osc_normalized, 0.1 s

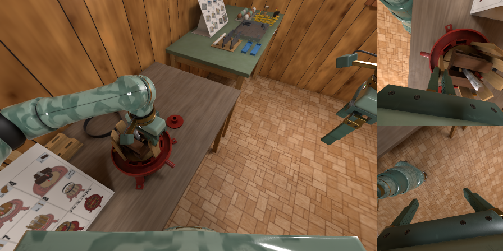R 365 -371 323, 1 1 -100, 70 -71 0, 110. L 397 128 187, -1 0 -100, 50 87 0, 9. Base. Camera 126 1 629, 61 1 -80, 1 -100 0

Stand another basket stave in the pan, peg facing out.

[0.000, 0.000, 0.000, 0.000, 0.000, 0.000, -1.00, -0.005, 0.005, -0.049, 0.000, 0.000, 0.000, 1.00, 0.000, 0.000, 0.000]
